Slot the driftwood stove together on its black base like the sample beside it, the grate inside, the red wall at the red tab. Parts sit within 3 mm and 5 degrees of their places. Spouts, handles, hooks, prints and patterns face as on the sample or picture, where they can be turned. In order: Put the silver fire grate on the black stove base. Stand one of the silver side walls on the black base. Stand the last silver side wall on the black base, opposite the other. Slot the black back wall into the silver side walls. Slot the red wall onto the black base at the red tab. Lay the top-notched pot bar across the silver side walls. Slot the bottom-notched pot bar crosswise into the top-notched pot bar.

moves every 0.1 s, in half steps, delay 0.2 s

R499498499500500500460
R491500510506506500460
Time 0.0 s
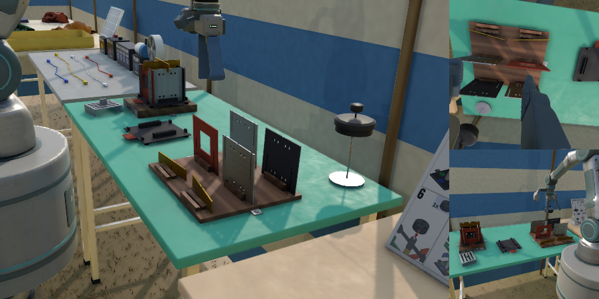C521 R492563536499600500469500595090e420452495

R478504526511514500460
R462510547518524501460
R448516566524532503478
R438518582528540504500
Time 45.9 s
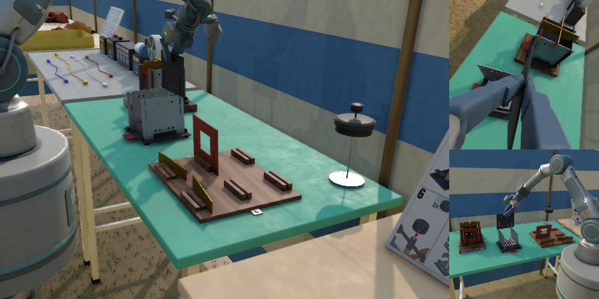C521 R460570623463576554582501557002e431470527

R497534497
hold
hold
hold
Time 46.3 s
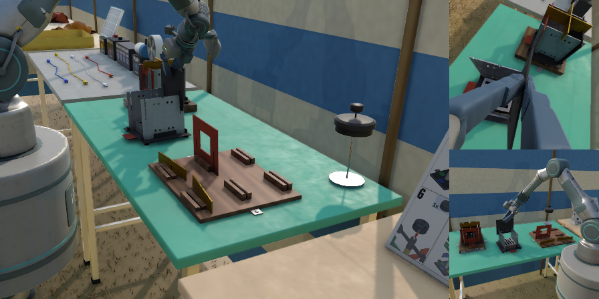C521 R460581623462575554582501557002e434475531

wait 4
R498494496
hold
hold
hold
R498504496
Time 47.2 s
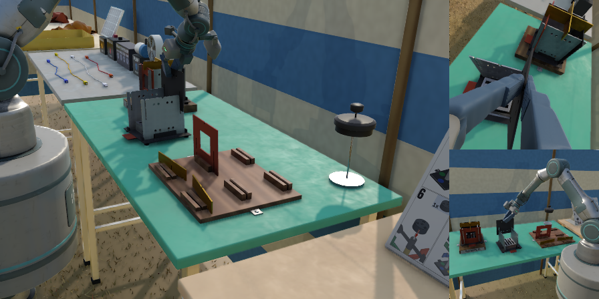C521 R460581623462576554582501557002e434475531

R498514496
R499520499
R499518499
R500516494
R502520491
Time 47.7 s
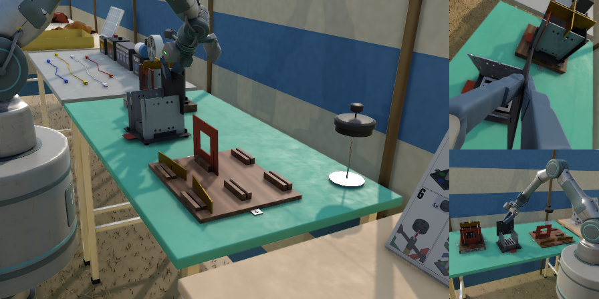C521 R460584623463576554582500557002e434476531

R502528491
R501536493
R498542496
R498546496
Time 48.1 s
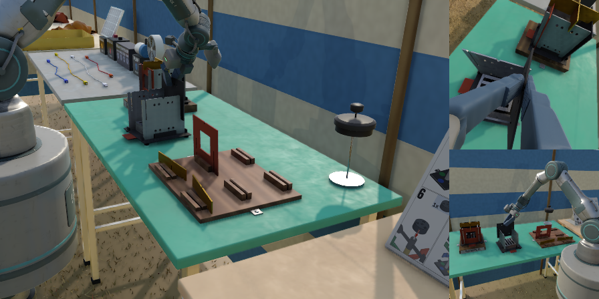C521 R460590622462575554582501557002e436479533

R498538496
R498524496
R498508496
hold
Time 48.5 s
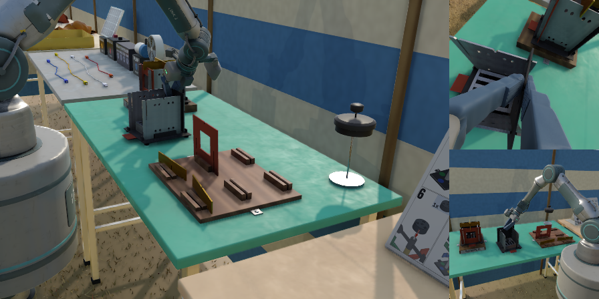C521 R460599622462575554583501556002e439483536

hold
R497498497501500499516
hold
R497498497500500500500
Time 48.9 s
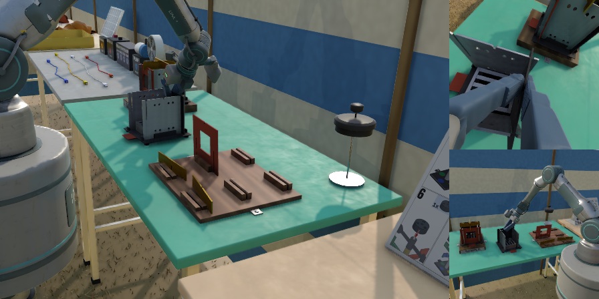C521 R460600622463575554583501556002e439484536

hold
R499490499
R500474500
R504452501
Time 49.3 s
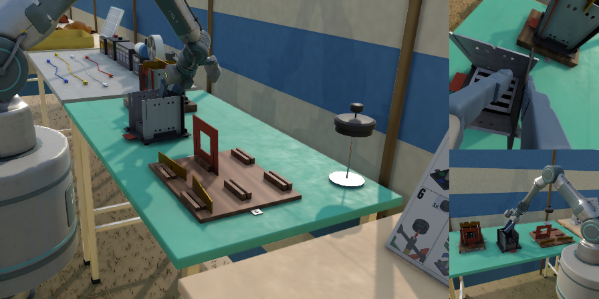C521 R460600622463576554583500556022e439484536

R507436501
R512430484
R519430455
R527442424500502500500
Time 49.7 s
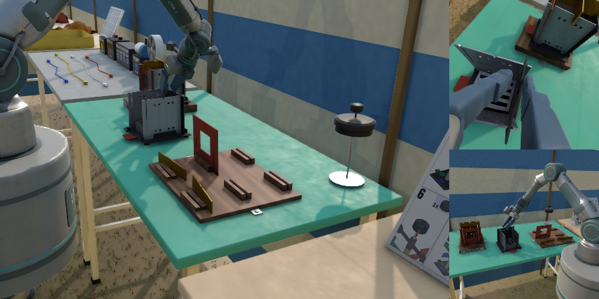C521 R461591623463576554583500556022e437481534

R534458407500504497500
R535474399500504497500
R538484397499504499500
R537490395499504499500
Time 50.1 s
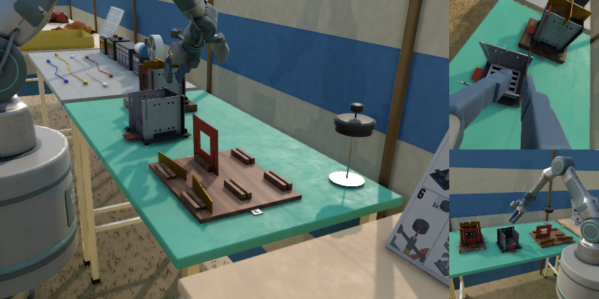C521 R467581608465576555584499555022e436472524

R538492394499504499500
R537492395499504499500
R538494394499504499500
R537496395499504499500
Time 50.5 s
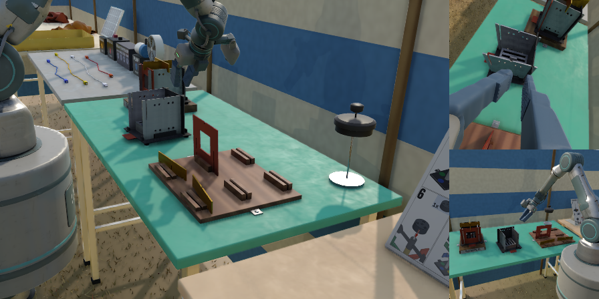C521 R475579587467576556585498552022e437466512

R538500394497504497500
R538504397497504497500
R538508397499504499500
R536514402499504499500
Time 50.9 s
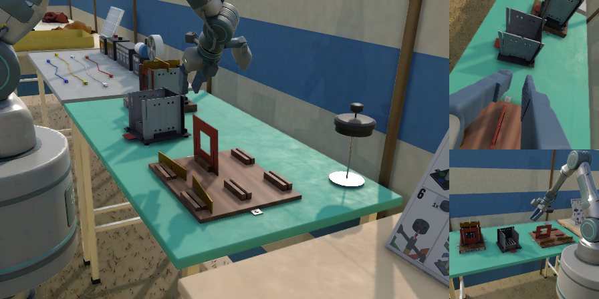C521 R483579567470577556587498549022e439463502

R532522410
R523530431
R513536460
R504530484499500499500
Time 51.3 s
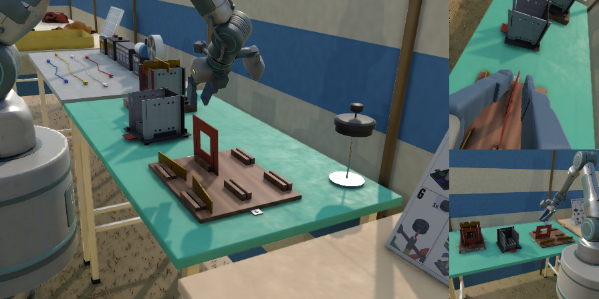C521 R490582548472577557588497547022e444464493

R498516496
hold
hold
hold
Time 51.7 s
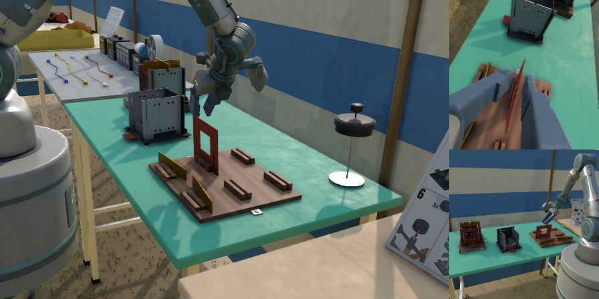C521 R492587544472577557588497547022e448466491

hold
hold
R499498501
hold
R499498501
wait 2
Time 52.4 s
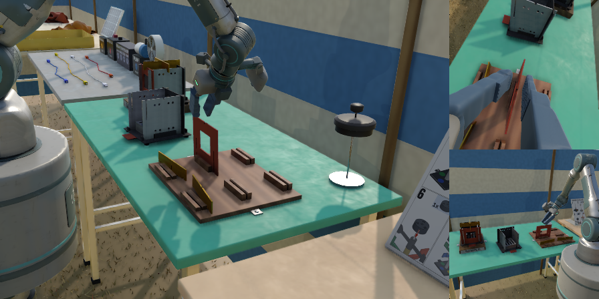C521 R492588545472578557588497547022e448466492

R494512500
R492528500
R492542500499500501500
R496546499
R497544497500500500500
